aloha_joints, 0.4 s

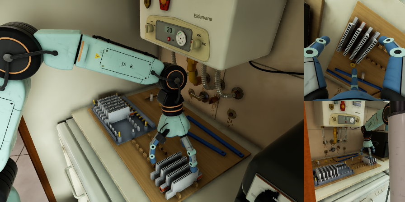R joints 20 9 92 -10 64 -103, 444 -207 102, -1 -24 -97, 3 97 -24, 129, tips 0 -73 147, 62 36 147, -63 36 147. Torso joints 105. Base. Camera 119 -526 580, 50 69 -53, 82 -58 1
[0.342, 0.153, 1.608, -0.174, 1.110, -1.801, 0.91, 0.000, -0.073, 0.147, 0.062, 0.036, 0.147, -0.063, 0.036, 0.147, 0.105, 0.000, 0.000, 0.000]

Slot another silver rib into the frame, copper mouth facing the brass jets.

[0.339, 0.154, 1.631, -0.177, 1.087, -1.793, 0.90, 0.000, -0.073, 0.147, 0.062, 0.036, 0.147, -0.063, 0.036, 0.147, 0.105, 0.000, 0.000, 0.000]
